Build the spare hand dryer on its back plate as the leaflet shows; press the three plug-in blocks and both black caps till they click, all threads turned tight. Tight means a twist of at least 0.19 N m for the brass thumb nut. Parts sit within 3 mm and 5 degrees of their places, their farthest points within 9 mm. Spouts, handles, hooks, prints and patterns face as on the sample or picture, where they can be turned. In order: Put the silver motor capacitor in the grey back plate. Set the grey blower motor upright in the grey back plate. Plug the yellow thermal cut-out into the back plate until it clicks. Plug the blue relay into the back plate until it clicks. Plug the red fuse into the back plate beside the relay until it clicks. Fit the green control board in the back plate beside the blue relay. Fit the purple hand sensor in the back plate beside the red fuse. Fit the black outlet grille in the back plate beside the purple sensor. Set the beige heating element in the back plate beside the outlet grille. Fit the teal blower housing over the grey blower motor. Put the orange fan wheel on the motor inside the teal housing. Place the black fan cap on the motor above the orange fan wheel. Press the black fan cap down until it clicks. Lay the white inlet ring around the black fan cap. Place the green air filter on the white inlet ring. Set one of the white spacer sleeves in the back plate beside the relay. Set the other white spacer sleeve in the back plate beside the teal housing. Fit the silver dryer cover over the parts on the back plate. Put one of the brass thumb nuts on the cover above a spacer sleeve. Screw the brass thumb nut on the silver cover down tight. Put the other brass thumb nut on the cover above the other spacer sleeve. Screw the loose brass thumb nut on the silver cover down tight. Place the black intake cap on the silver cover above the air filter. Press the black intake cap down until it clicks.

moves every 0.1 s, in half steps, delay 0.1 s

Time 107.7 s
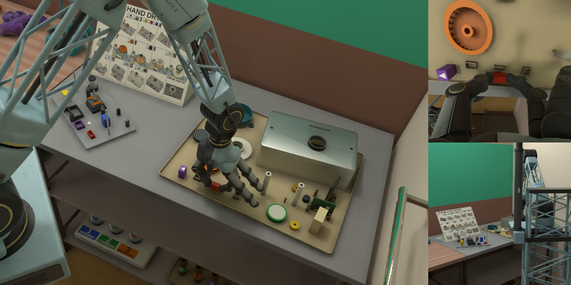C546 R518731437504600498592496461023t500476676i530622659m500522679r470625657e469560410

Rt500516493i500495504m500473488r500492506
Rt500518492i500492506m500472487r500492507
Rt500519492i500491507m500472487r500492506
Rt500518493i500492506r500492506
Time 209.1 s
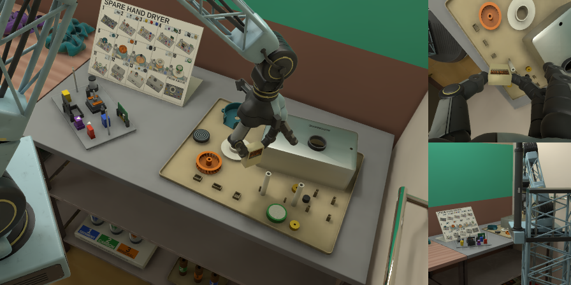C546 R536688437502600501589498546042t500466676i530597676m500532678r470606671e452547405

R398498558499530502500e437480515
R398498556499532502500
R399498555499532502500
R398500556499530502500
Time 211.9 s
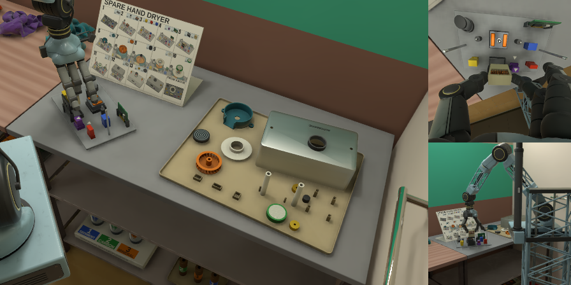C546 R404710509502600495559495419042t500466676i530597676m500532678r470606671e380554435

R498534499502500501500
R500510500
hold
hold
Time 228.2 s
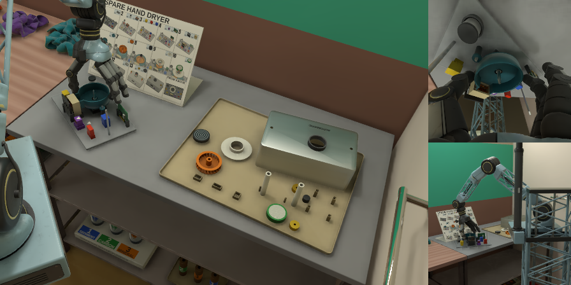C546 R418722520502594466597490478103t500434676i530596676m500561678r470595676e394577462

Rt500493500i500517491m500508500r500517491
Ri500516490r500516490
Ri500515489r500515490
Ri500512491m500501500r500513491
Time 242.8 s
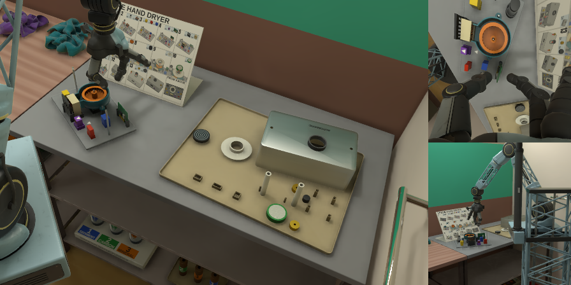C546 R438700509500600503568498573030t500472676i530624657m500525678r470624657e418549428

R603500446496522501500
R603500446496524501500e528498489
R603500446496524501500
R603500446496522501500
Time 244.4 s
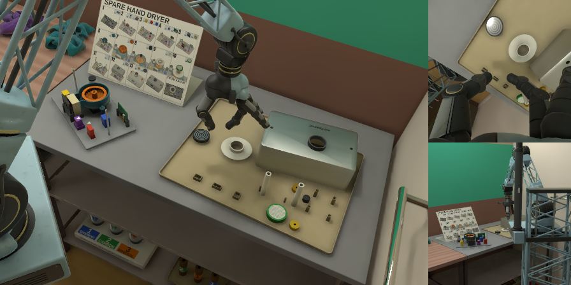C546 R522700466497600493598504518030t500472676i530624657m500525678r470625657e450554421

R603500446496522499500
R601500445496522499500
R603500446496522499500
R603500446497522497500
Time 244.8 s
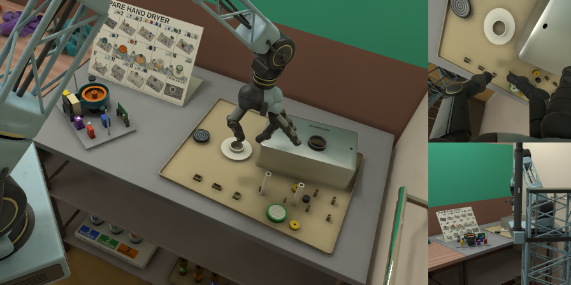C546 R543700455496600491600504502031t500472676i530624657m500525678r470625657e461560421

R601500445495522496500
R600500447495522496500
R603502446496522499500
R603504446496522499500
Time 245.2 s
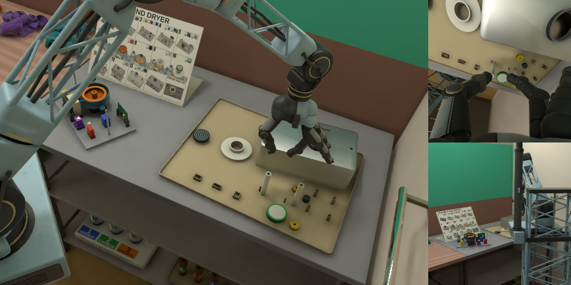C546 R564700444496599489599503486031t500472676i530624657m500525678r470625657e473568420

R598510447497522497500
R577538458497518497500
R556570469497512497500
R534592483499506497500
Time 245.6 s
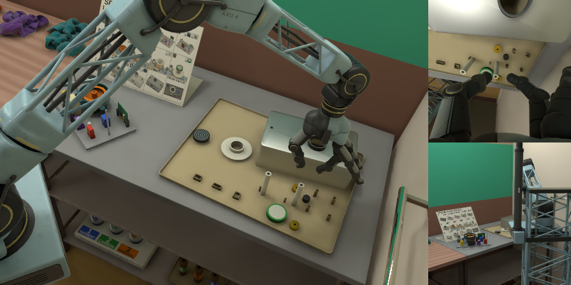C546 R582705434495599487596502472031t500472676i530624657m500526678r470625657e486579419

R518594492499504497500e532554518
R505582498e521544518
R500564500e514534514
R500536500
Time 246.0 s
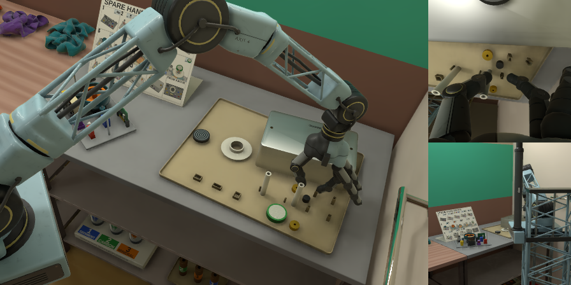C546 R586723433495599486595501469031t500472676i530624657m500526678r470625657e493591422

hold
hold
hold
R500518500
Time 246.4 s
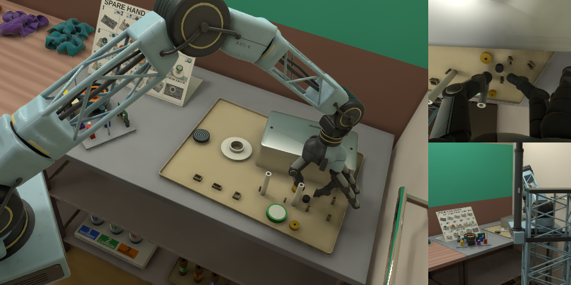C546 R586726433495599486595500469031t500472676i530624657m500526678r470625657e494594422

R500536500
R500544500
R500536500
R498522499
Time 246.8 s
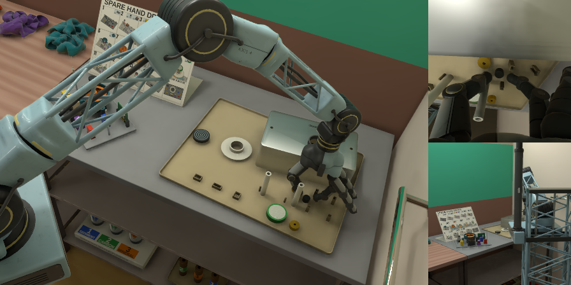C546 R586732433495599486595500470031t500472676i530624657m500526678r470625657e496597423

hold
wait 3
Rt500501500m500499500
Rt500504500m500495500
hold
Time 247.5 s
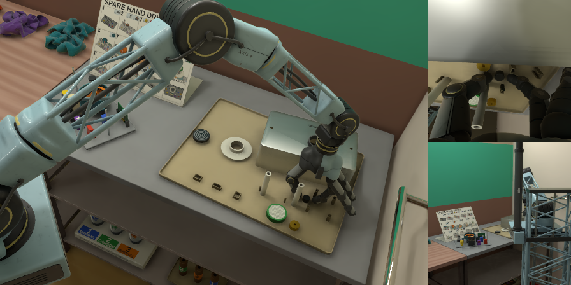C546 R586734433495599486595500469030t500472675i530624657m500525678r470625657e497598423

Rm500495500
Rt500504500m500495500
Rt500504500m500495500
Rt500505500m500495500
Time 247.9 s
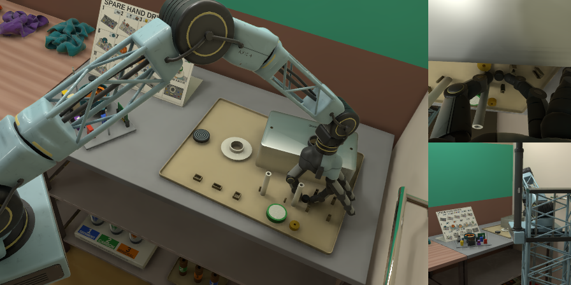C546 R585734433495599486595501470022t500474676i530624657m500519678r470625657e497598423

Rt500505500m500495500
R503502499t500502499m500498499
Rt500505498i500497503m500494497r500497503
Rt500507497i500493506m500490495r500493506
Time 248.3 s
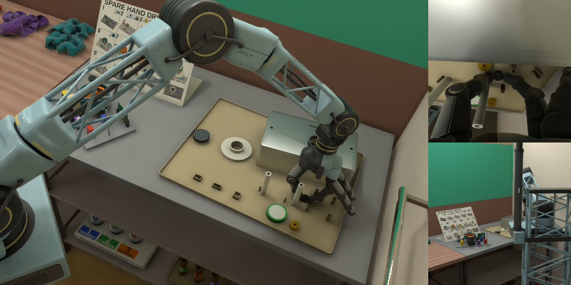C546 R586734433495599487595501470019t500475676i530624657m500517678r470625657e497598423

Rm500491496r500493506
Rt500508497i500492506m500492497r500492506
Rt500507498i500492506r500492506
Ri500492506r500492506
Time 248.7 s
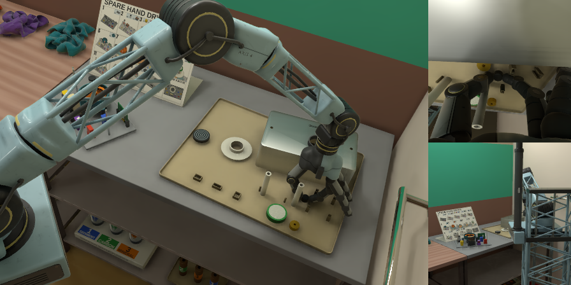C546 R586734433495599486595501470017t500476676i530616664m500515677r470616664e497598423

Ri500492505r500492505
Ri500492505r500492505
R500498500i500493504r500492505
R500484500i500492504r500492505
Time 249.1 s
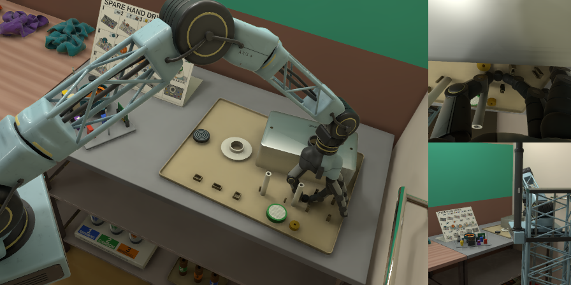C546 R586734433495599486595500470017t500476676i530606671m500515677r470607670e497598423

R500464500
R500444500t500507498i500494503
R497432503i500494503
R486416508
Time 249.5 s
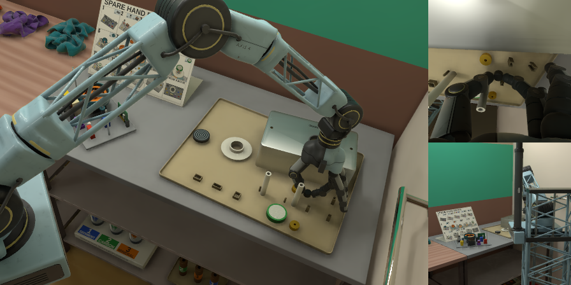C546 R586726433496599486595500469016t500476676i530599674m500516677r470600675e495594423

R474400514
R455400524500498500500
R437416532
R420438543
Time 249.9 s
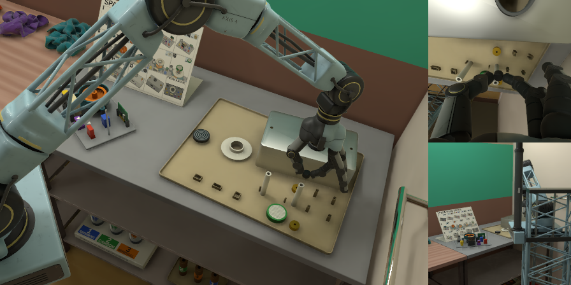C546 R579707436496599487595500470016t500476676i530595676m500516677r470600675e486582421

R407458549
R399478555
R398490556499498502500
R399496555
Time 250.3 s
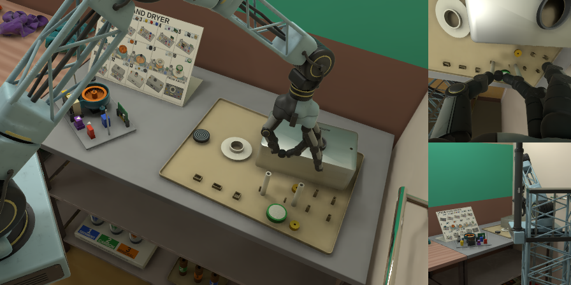C546 R560699446496599487595499470016t500476676i530595676m500516677r470600675e472570424

R399498555
R396500556
R396500556
R397500554499498502500
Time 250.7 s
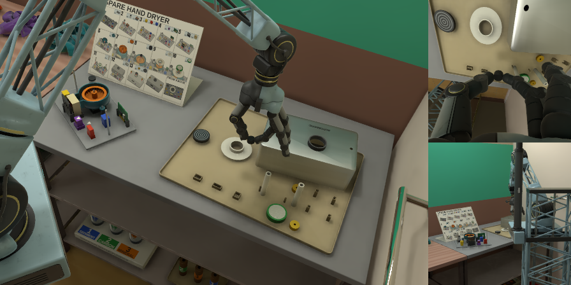C546 R539699457496599486596500471016t500476676i530595676m500516677r470600675e459563427

R397500554
R396500556
R397500554
R397500554
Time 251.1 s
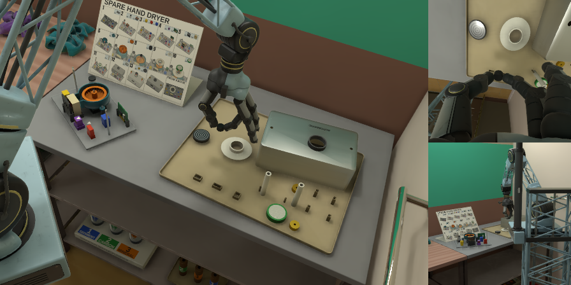C546 R518699468496599486596500472016t500476676i530595676m500516677r470600675e447558429

R399500555
R396500556499498502500e446488514
R396500556e446490514
R397500554e449492511
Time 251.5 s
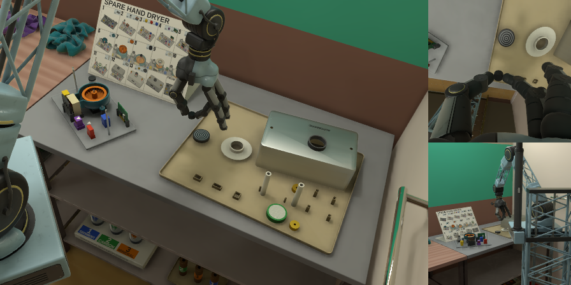C546 R497699479496599486596500473016t500476676i530595676m500516677r470600675e435555431

R399500555e452494510
R397500554e453494511
R395500553501498503500e453496511
R397500554e455498511
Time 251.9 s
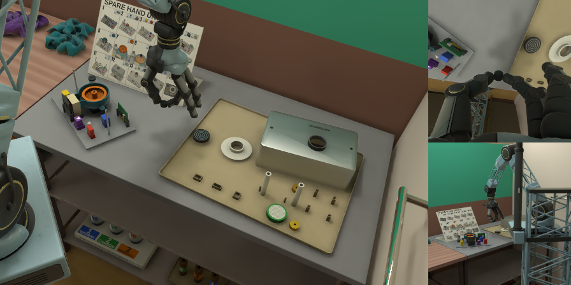C546 R475699490496599486596500473016t500476676i530595676m500516677r470600675e425553433

R399498555
R398498556
R396500556500498500500
R397502554
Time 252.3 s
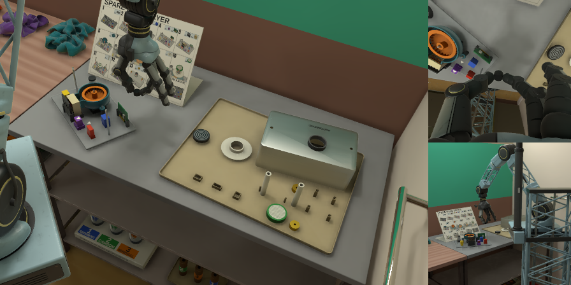C546 R454699501496599486596500474016t500476676i530595676m500516677r470600675e416553436

R397504554
R402508553
R405516550
R411530546
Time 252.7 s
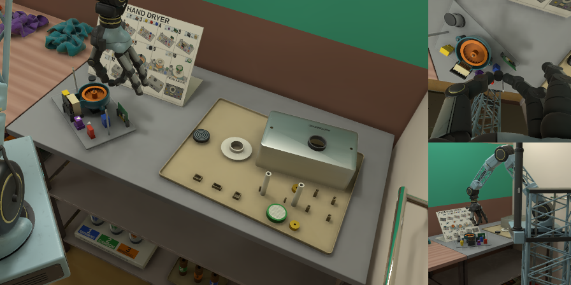C546 R434700512496599485597500474016t500476676i530595676m500516677r470600675e407555440

R422544539
R447552528
R473552516
R492534504
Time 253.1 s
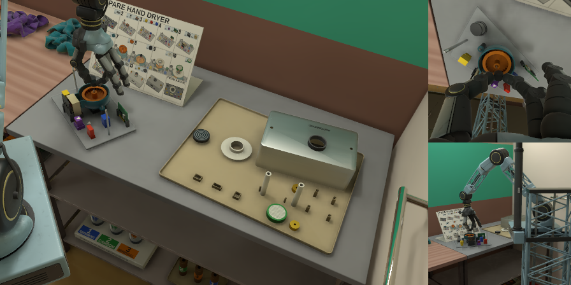C546 R420709519496599485597500474016t500476676i530595676m500516677r470600675e400561447

hold
R501498498502498501500
hold
hold
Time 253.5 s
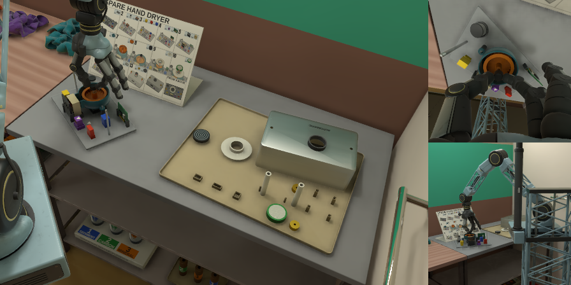C546 R419712520496599486597500475016t500476676i530595676m500516677r470600675e400563449

R500506500501500504500
R500510500500500506500
R503510499
R500508500
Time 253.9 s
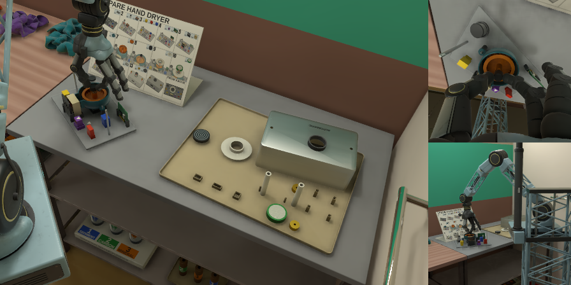C546 R419714520493599486597503475016t500476676i530595676m500516677r470600675e402564450

R498508499
R500510500
R501510498
R501510498
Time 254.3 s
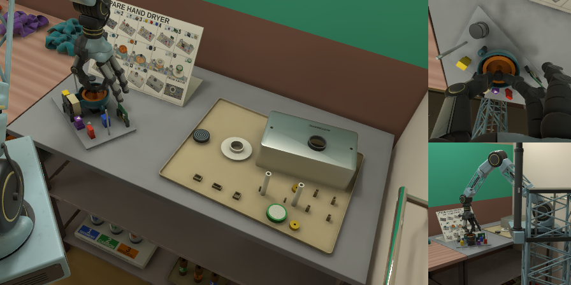C546 R419716520493599486597503475016t500476676i530595676m500516677r470600675e402565451

Rt500507497m500493498
hold
hold
Rt500503499m500496499
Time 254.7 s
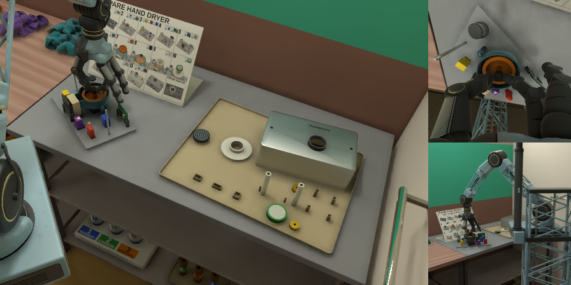C546 R419716520493599486597503475017t500477675i530595676m500516677r470600675e402565451

Rt500500501m500499500
Rt500499501m500500499
Rt500499500m500501500
Rt500499500
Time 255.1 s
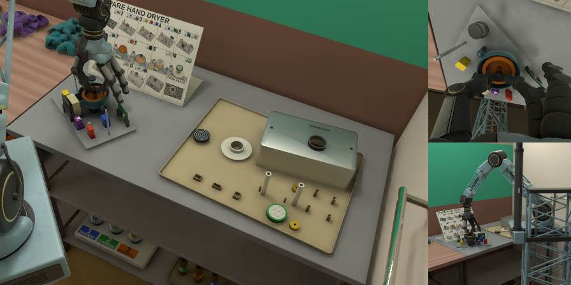C546 R419716520493599486597503475019t500475676i530595676m500517677r470600675e402565451

Rt500498500m500501500
Rt500497500m500503500
Rt500496500m500504500
Rt500497500m500503500
R500500500t500499500i500513493m500504500r500511493
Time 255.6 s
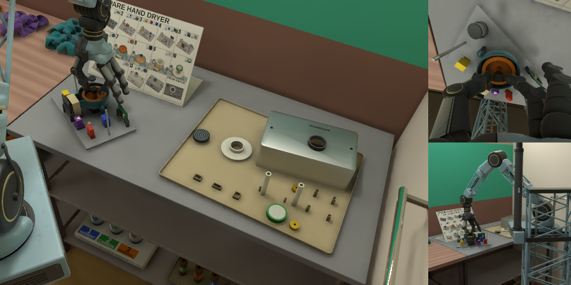C546 R419717520493599486597503475025t500472676i530595676m500520677r470600675e402565452

R500490500t500501500i500517491r500518488
R500470500t500502500i500517490m500503501r500519487
R506460496504500495500i500516489r500514489
R515468493510500484500i500513490r500509493
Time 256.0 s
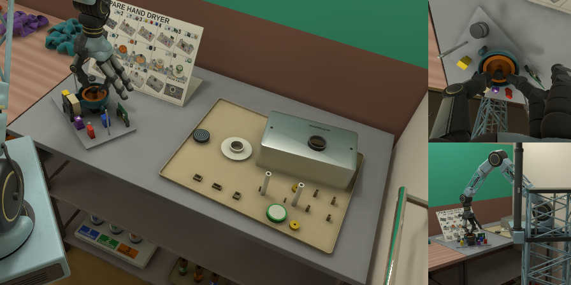C546 R419713520493599486597503475028t500472676i530612667m500524678r470617663e402564450

R521486490515498478500i500510492
R522498491515498476500i500506495r500503497
R518508492513500481500r500501499
R508514495r500501499
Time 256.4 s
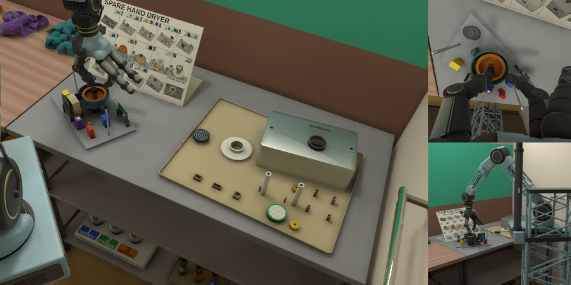C546 R424711518507600496597492476028t500473676i530624658m500524678r470623659e396559444

R503520499501500496500
R502522501r500504496
R500530500r500503497
R503538499
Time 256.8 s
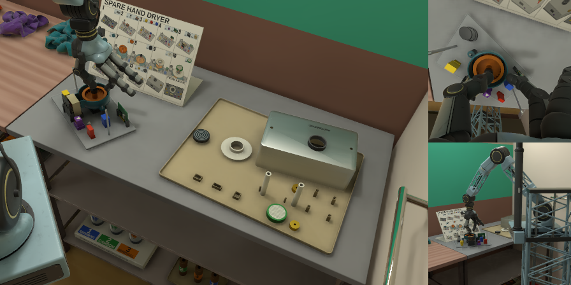C546 R424713518509600498597491476026t500476674i530625657m500524678r470623659e394559444

R505540498t500496503
hold
Rt500492506
Rt500490506
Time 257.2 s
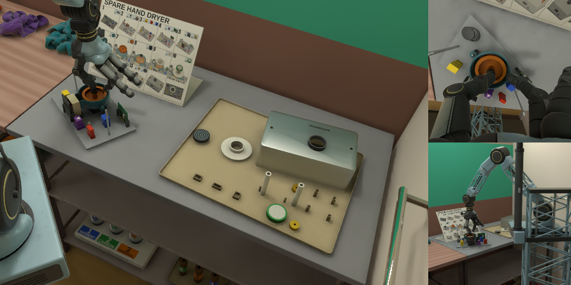C546 R423713518507600499597493476022t500479672i530625657m500524678r470622659e396559445

R510536497t500489507
R510522497t500488507
R510498497t500487507
R507478498t500488506
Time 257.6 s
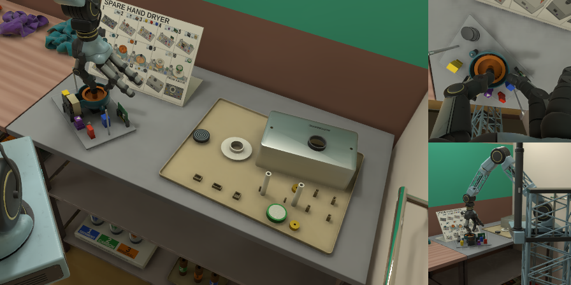C546 R424713518507600498597493476025t500476675i530625657m500524678r470622659e396559444

R503462499t500490504
R498460499t500499500
Rt500505497
Rt500507497
